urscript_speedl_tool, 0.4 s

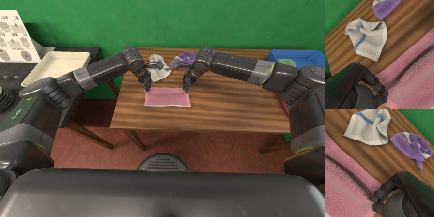R 132 503 415, 0 95 -31, -9 31 95, 0, tips 15 38 126, 25 51 126, 7 54 126, -10 43 56, -22 42 51. L -87 503 419, 0 95 -31, -12 -31 -94, 0, tips 15 -38 125, 22 -43 123, 7 -52 126, -10 -42 56, -22 -42 51. Base. Camera 565, 0 87 50, 100 0 0

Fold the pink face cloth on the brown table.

speedl(in_tool([0.000, 0.011, 0.003, 0.01, 0.00, 0.00]), a=5) # right
rq_move(255) # right
set_thumb([0.000, 0.000, 0.000]) # right
set_index([0.000, 0.000, 0.000]) # right
set_middle([0.000, 0.000, 0.000]) # right
set_ring([0.000, 0.000, 0.000]) # right
set_little([0.000, 0.000, 0.000]) # right
speedl(in_tool([-0.001, -0.011, 0.002, -0.01, 0.00, 0.00]), a=5) # left
rq_move(255) # left
set_thumb([0.000, 0.000, 0.000]) # left
set_index([0.000, 0.000, 0.000]) # left
set_middle([0.000, 0.000, 0.000]) # left
set_ring([0.000, 0.000, 0.000]) # left
set_little([0.000, 0.000, 0.000]) # left
set_base([0.000, 0.000, 0.000])
